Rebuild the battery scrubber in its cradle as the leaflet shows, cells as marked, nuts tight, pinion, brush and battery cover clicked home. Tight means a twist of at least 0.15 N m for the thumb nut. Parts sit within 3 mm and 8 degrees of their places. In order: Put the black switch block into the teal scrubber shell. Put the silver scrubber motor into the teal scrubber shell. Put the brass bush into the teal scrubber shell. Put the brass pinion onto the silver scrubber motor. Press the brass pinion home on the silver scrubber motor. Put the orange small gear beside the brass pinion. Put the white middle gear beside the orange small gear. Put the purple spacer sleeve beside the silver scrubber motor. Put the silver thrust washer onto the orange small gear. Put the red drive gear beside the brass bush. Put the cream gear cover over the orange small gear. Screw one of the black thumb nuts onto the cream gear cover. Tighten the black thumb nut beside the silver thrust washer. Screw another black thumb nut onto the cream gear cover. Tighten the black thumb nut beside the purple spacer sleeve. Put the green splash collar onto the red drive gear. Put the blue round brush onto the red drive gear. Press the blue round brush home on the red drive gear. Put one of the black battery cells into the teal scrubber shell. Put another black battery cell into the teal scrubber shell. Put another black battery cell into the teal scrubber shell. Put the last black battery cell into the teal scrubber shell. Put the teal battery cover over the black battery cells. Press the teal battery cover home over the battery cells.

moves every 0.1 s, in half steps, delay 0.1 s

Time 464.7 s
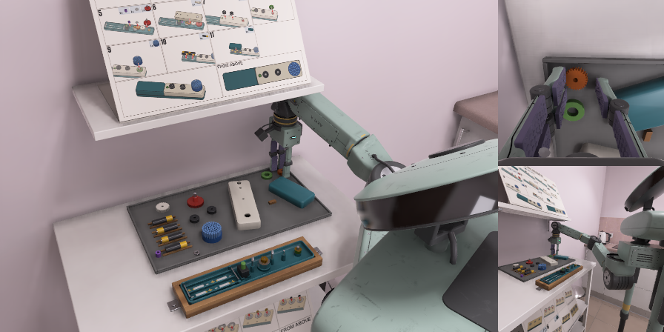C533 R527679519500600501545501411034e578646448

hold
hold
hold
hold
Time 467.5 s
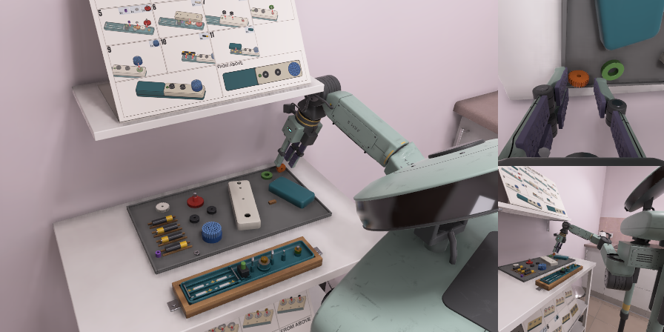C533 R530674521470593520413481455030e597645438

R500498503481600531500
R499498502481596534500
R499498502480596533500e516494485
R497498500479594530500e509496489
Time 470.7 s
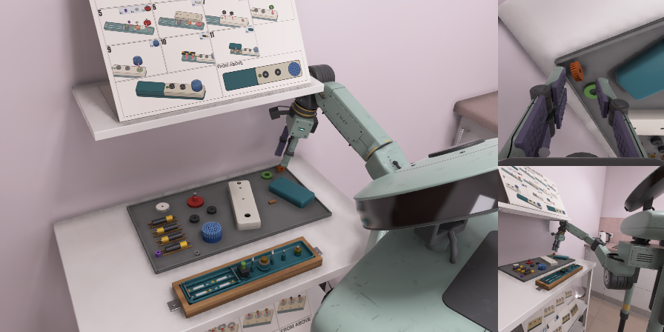C533 R529671521474597506511509401034e585649446

R497514500497458492500e468490509
R499520502492482491500e471486506
R500524500
R500524500
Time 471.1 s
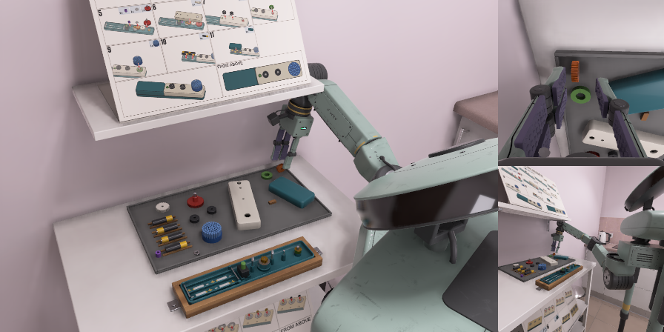C533 R528674521479598496544506410034e578648449

R501516498
R501504496
R504500493
R505500491498500499500
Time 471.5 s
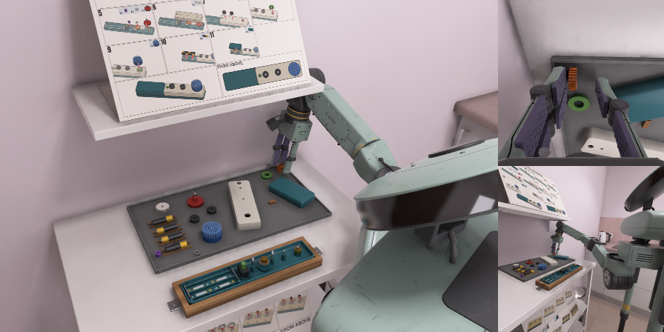C533 R528677521480598495544505410034e580649449

R506502490
R505500491
R504500493
R502500494
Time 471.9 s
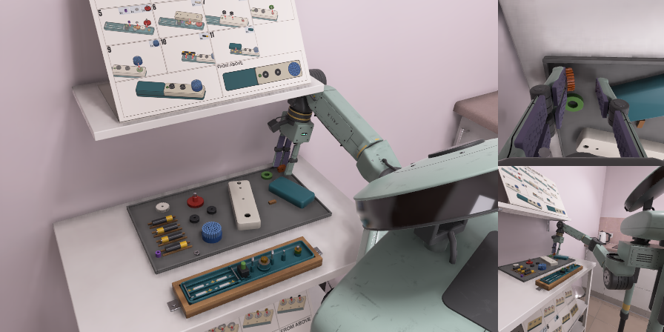C533 R529677519481598495544504410034e582649448

hold
hold
hold
R496504505504486501500
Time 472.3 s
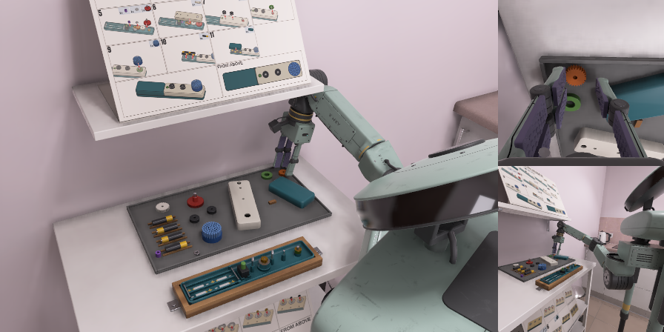C533 R530677518481598495544504410034e583649447

R493508508507472501500
R492510506505472497500
R495508503505480491500
R497508500506490487500
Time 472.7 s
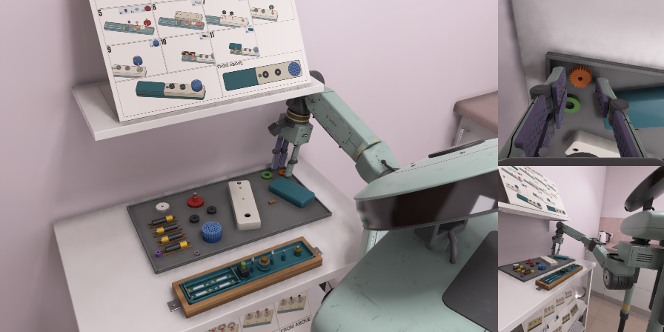C533 R528679519483598495557506418034e581650448

R497508500506498484500
R497508500506500481500
R497506500506500478500
R497502500504500483500
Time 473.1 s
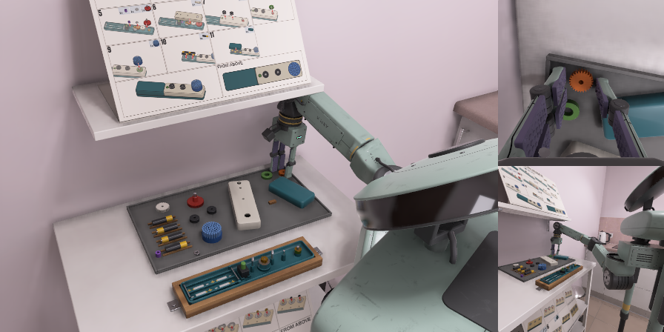C533 R528680519495600499560503420034e579648448

R498500499
hold
hold
hold
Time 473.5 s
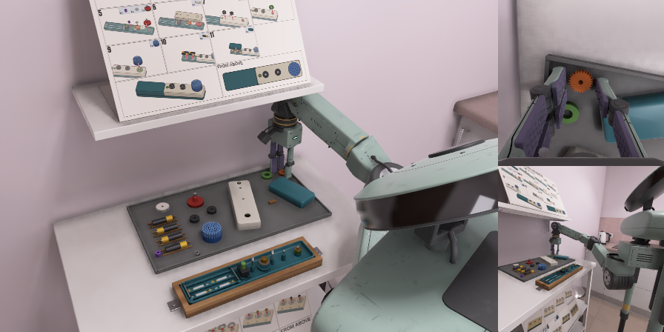C533 R528680519500600501560500420034e578647449

R498500499
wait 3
R500500500500500500486
hold
hold
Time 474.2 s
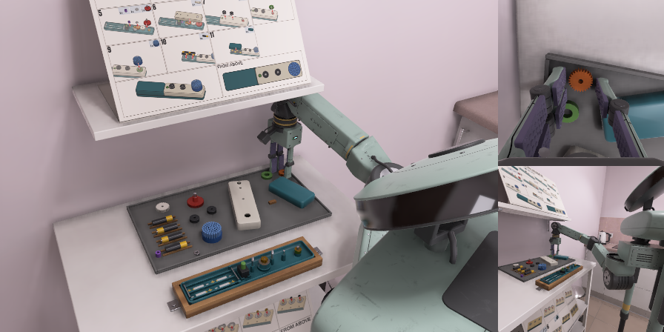C533 R528680519500600501560500420033e578647449

hold
hold
hold
R500500500500500500494
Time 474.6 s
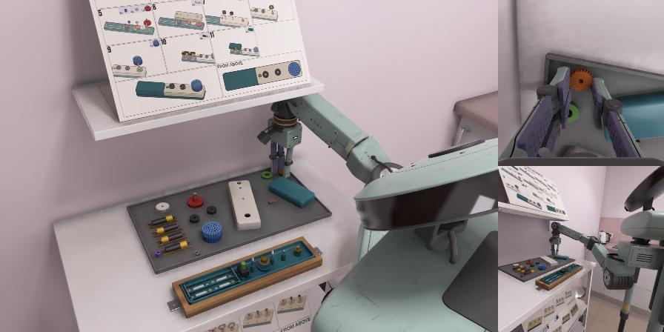C533 R528680519500600501560500420024e578647449

hold
R501498498513500509500
R504490495536500526500
R509472492555500540500
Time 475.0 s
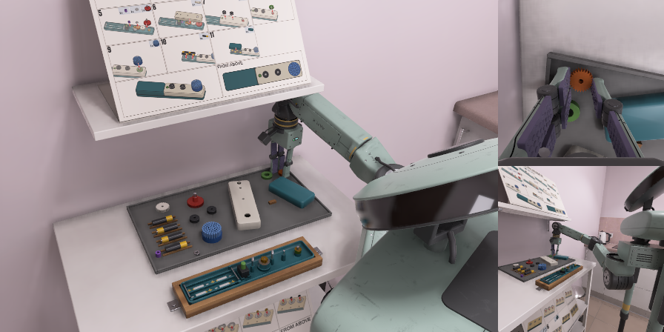C533 R527680519496600507560508420024e580647448

R508450491561500545500
R503446476549500538500
R497460455527500521500
R492478430506502508500
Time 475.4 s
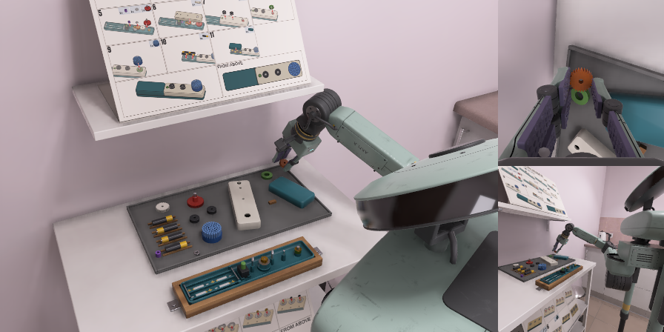C533 R529671515471585543551552432024e606654434

R487492412493504499500
R483496398484506494500
R481496385478506489500
R478494375473506485500
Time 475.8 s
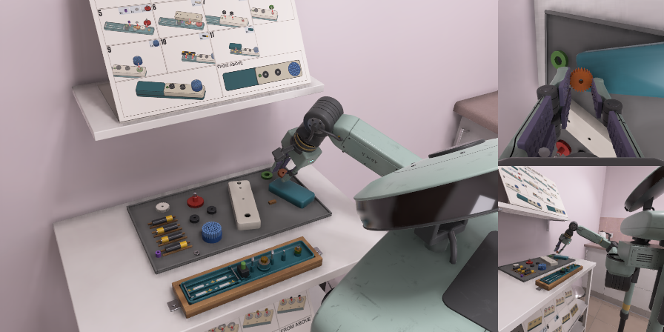C533 R526669496473588540550548428024e612652427

R478492370471506485500
R478490367469506484500
R478488364469508484500
R477486368472508484500e473456503
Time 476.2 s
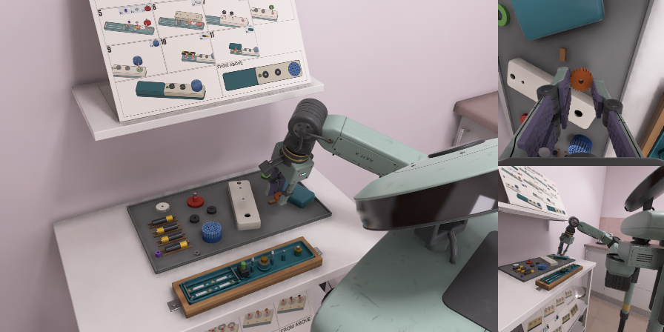C533 R522667470484596524550529418024e611642424

R478486370473506485500e471470512
R479488378478506486500e470486522
R482490389481506489500e468496528
R485492402482506490500e468498528
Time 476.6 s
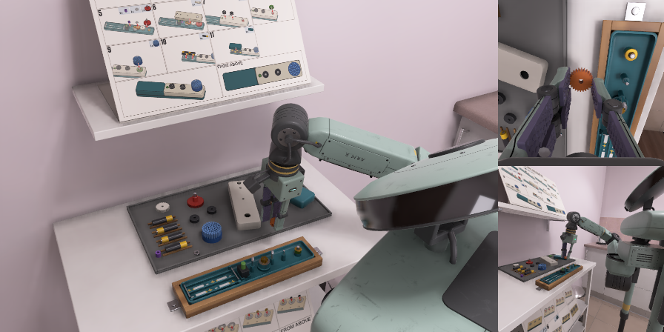C533 R518665444494599510548511413024e606636426

R487494420485504493500e471502528
R490500444490504494500e479498519
R495510472
R499514492496500499500
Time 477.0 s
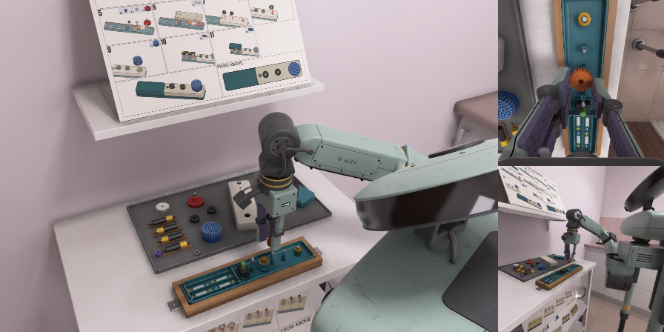C533 R515664429500600502545502411024e600636430

hold
hold
hold
R499504502
R497506503
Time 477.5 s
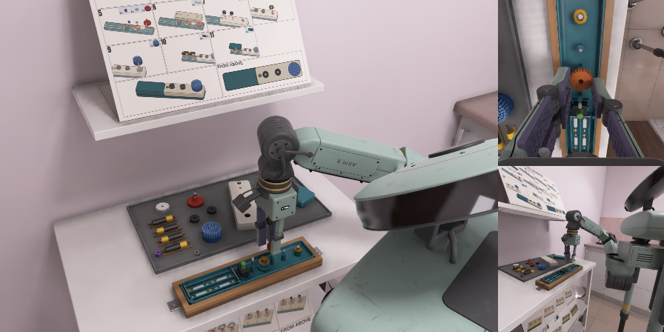C533 R515666429500600500545501411024e600636431

R499510502
R500512500
R500518500
R500522500
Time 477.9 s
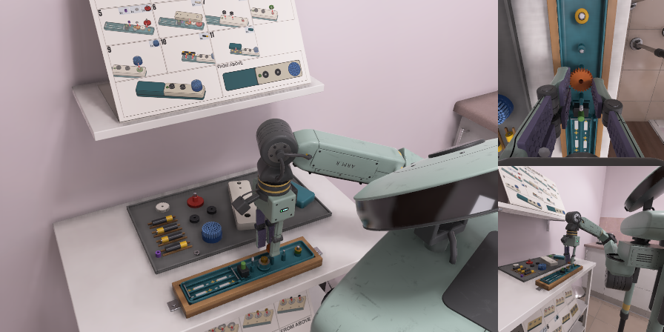C533 R515668429500600500545501411024e600637431

R502524501
R502522501
R500518500
R500512500
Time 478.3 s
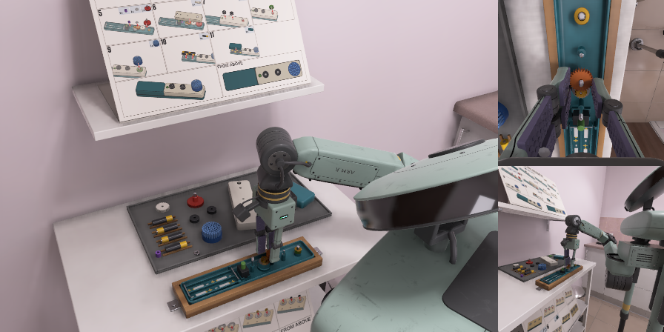C533 R515672429500600500545501411024e601640432

hold
hold
R500502500500500497517
hold
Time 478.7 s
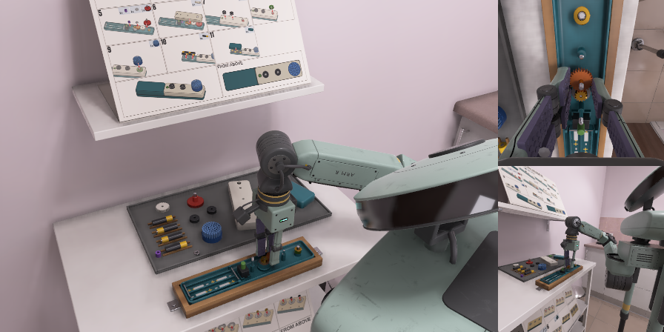C533 R515674429500600500545501411024e601640432

R500502500500500500500
hold
hold
hold
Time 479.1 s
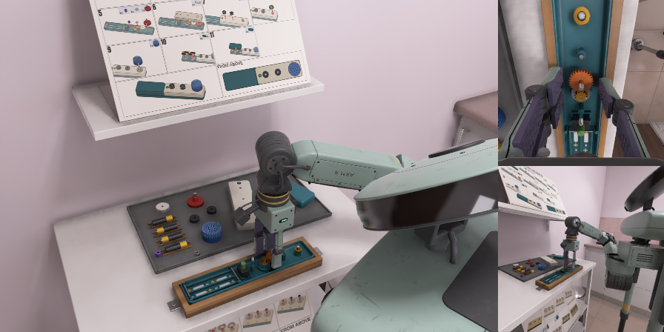C533 R515674429500600500545500411041e601640432

R500492500
R500480500
R485468505499502502500
R459464517496506505500
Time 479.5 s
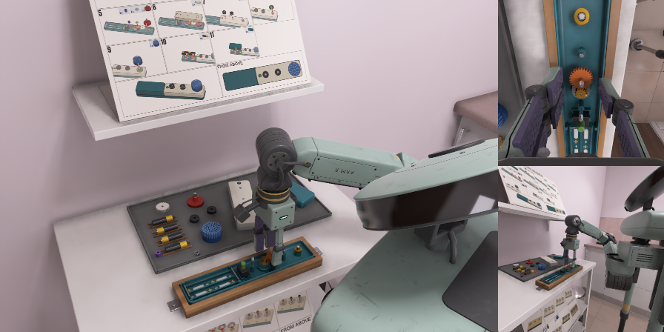C533 R515671429500600500545500411041e601639432

R433468537498504509500
R423480561501500517500
R418494577508498528500e472518529
R412504586514498539500
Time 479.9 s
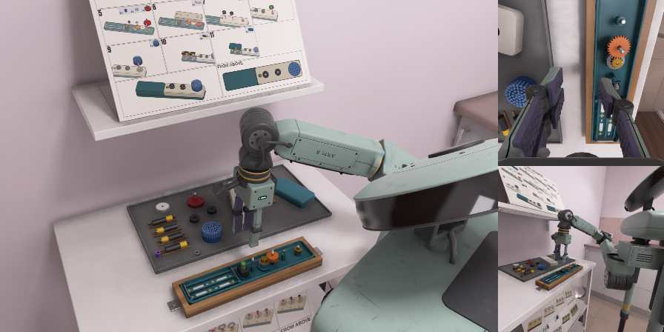C533 R501666439491600500543503410041e592636437

R407510586519500545500
R400512588519504554500
R396514587519504551500
R395514584516502543500
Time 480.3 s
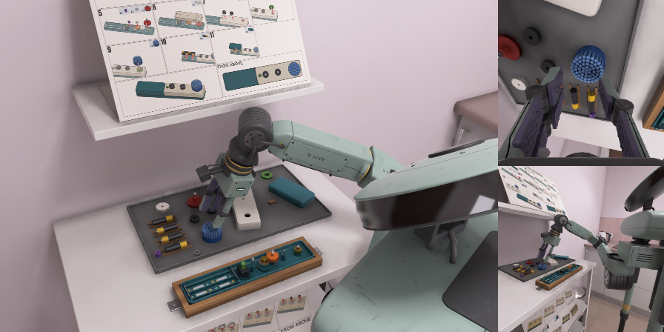C533 R481668456460591511537527411041e589645443

R395514581512500526500
R401514578509500508500
R407514570505498494500
R423512558503498487500
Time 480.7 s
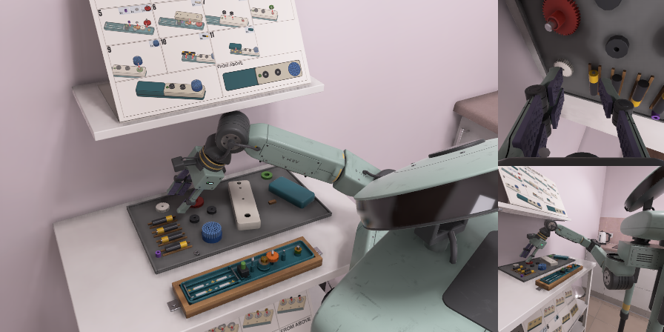C533 R460670472449584516533537413041e578652450

R447508539502498489500
R476502519
hold
R502500501
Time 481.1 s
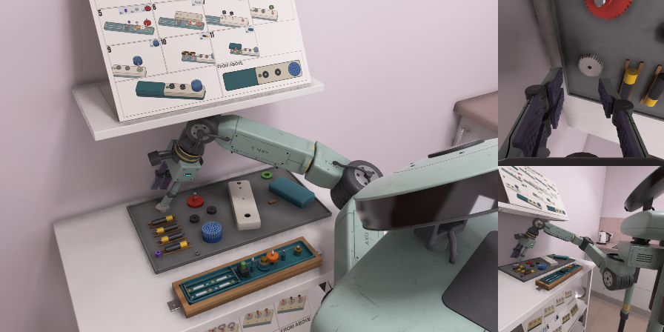C533 R451672479454588516537535414041e563648453

hold
R500508500500500497500
R499518502498500490500
R495528503491502474500
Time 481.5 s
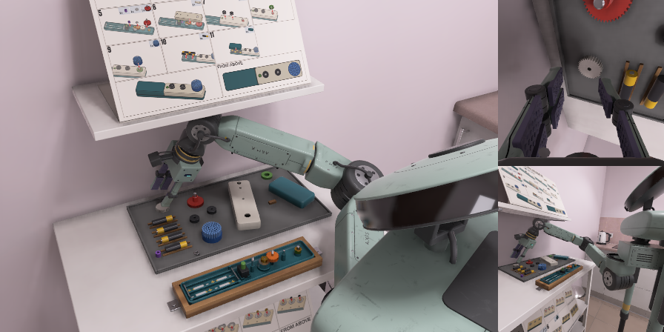C533 R451673479455588516538535414041e563648453

R492532503482502450500
R490528502477500441500
R490524502480500443500
R494518500487500460500
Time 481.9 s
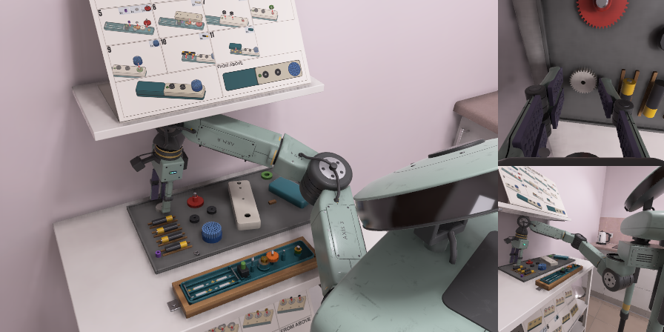C533 R450679480487599504545510411041e545643453

R497508500494500479500
hold
hold
hold
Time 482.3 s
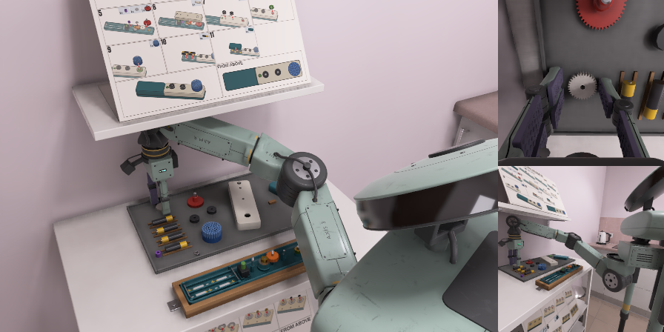C533 R449681480501600500545500411041e531642451

R498500499502500501484
hold
R500500500
hold
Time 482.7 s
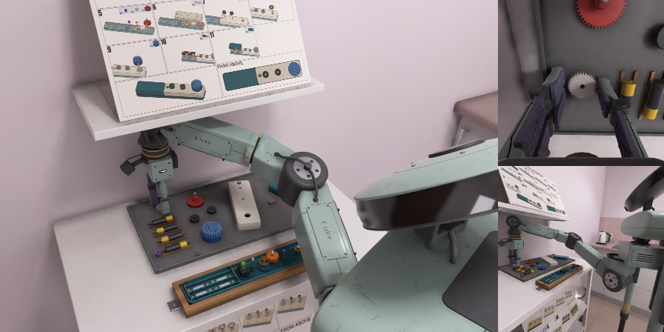C533 R449681480500600501545501411033e532642451

hold
hold
R500500500500500500494
hold
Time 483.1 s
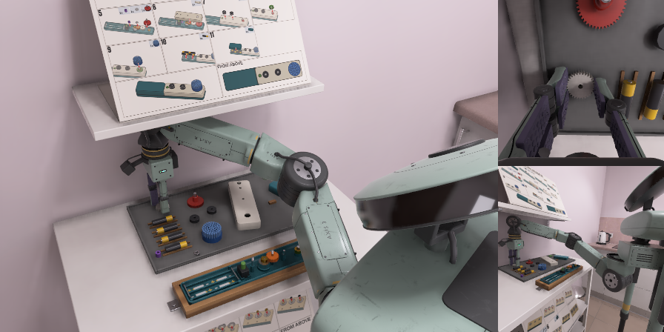C533 R449681480500600501545501411029e532642451

R503496500504500511500
R504484498511500533500
R522474496514502551500
R546468490510506564500
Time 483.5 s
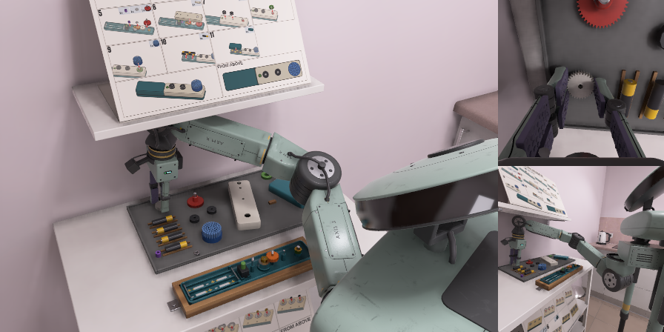C533 R450679480486599506544512411029e539642452

R575468475507506562500
R599468453511504549500
R610470434512502526500
R615474425506498505500
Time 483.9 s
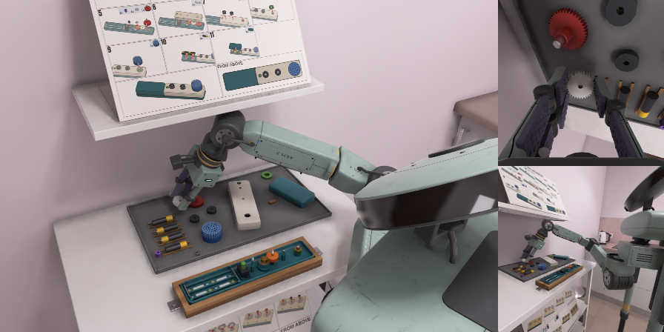C533 R466672473450585515532534412029e576650450

R615480425495496485500
R618482425487496470500
R618484422484496460500
R618486419483496456500
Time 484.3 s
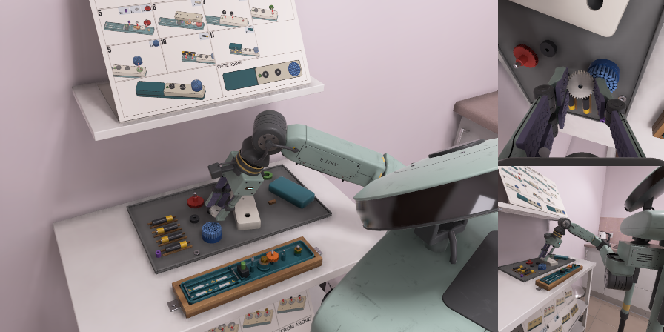C533 R490668458460591512537528412029e596649440

R615490417486496456500
R610494418487498457500
R602498422490498462500
R586504432491498468500
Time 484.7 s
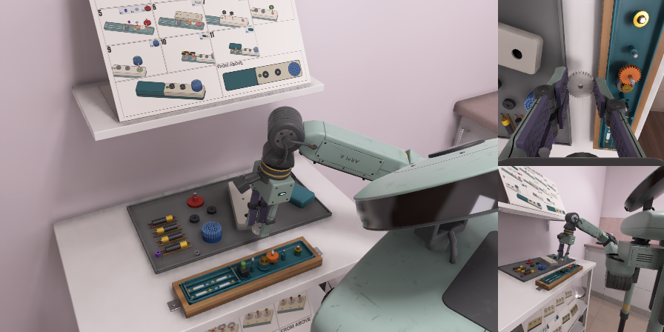C533 R513666442487599504544509411029e603641431

R563510449494498476500
R528516477
R508514494
R500508500
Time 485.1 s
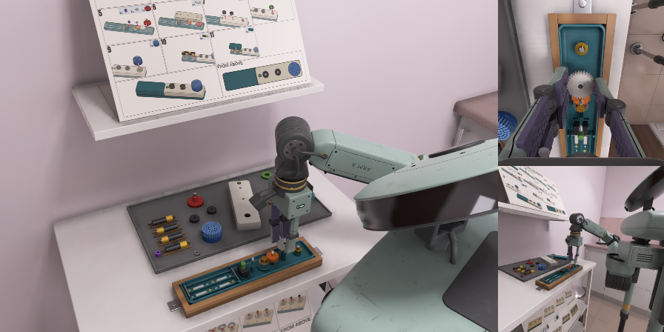C533 R523669433500600501545501411029e608639426

hold
hold
R500504500
R500510500
R500512500
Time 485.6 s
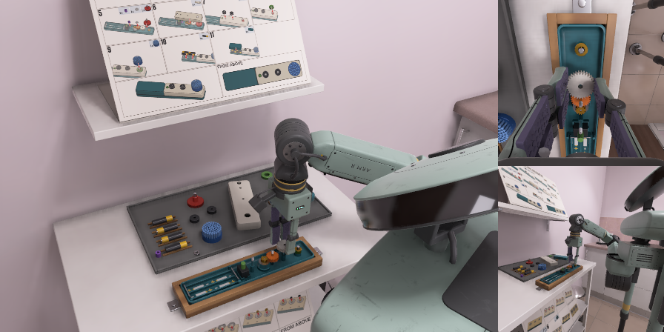C533 R523669433500600501546501411029e608640426

R500512500498500499500
R500514500
R500516500
R500514500
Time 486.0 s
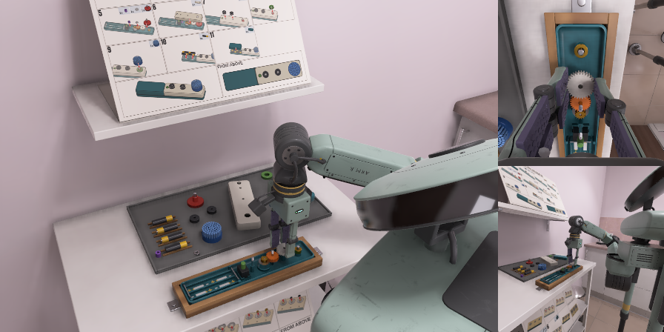C533 R523672433500600500545500411029e608641427

R500508500
R500504500
hold
hold
R500502500500500500510
